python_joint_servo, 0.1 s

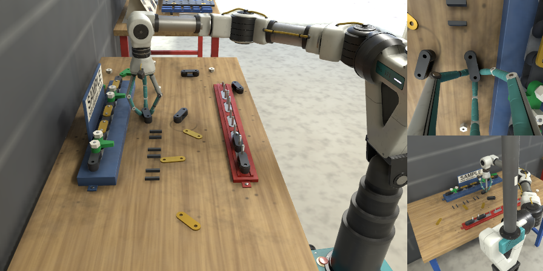R joints 93 47 -80 51 -97 94 -141, 693 -407 18, 0 0 -100, 82 -57 -1, 26, tips 0 -20 200, 17 10 200, -17 9 200. Torso joints 272. Base. Camera 713 795 666, -16 -83 -53, -98 17 3
arm.servo_j([1.620, 0.815, -1.399, 0.885, -1.684, 1.649, -2.466])
arm.gripper.move(0.026)
arm.move_thumb(0.000, -0.020, 0.200)
arm.move_index(0.017, 0.010, 0.200)
arm.move_middle(-0.017, 0.009, 0.200)
torso.move(0.272)
base.move(0.000, 0.000, 0.000)

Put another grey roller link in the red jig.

arm.gripper.move(0.008)
arm.move_thumb(0.000, -0.004, 0.195)
arm.move_index(-0.002, 0.000, 0.193)
arm.move_middle(0.000, 0.000, 0.193)
